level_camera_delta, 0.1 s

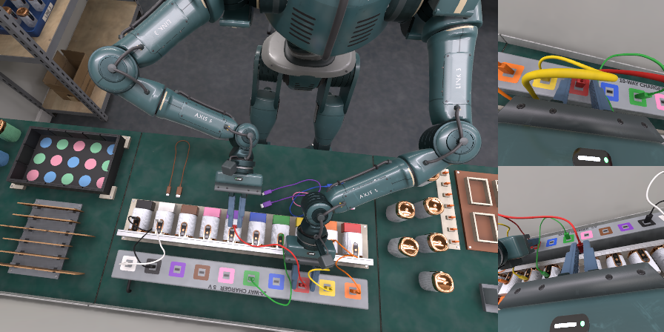R -38 662 96, -10 36 -93, -99 -1 11, 11. L 129 726 -46, -8 62 -78, -99 1 11, 34. Base. Camera 825, -1 94 34, 100 1 0

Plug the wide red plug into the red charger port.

R500500500500500500489 L501488513500500500500
